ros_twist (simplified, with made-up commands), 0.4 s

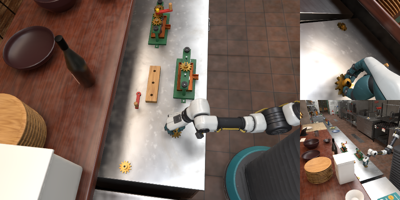R 616 -209 26, 0 0 -100, 100 6 0, 16, tips 14 29 124, 24 61 126, 6 60 125, -10 40 60, -20 39 54. Base. Camera 641 140 1078, 8 -45 -89, -99 4 -11

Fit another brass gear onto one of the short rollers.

twist: {linear: {x: 0.000, y: 0.001, z: 0.043}, angular: {x: 0.00, y: 0.00, z: 0.00}}
gripper: {position: 0.001}
thumb: {thumb_x: 0.000, thumb_y: 0.000, thumb_z: 0.000}
index: {index_x: 0.000, index_y: 0.000, index_z: 0.000}
middle: {middle_x: 0.000, middle_y: 0.000, middle_z: 0.000}
ring: {ring_x: -0.002, ring_y: 0.002, ring_z: -0.005}
little: {little_x: -0.002, little_y: 0.003, little_z: -0.005}
cmd_vel: {linear: {x: 0.000, y: 0.000}, angular: {z: 0.000}}
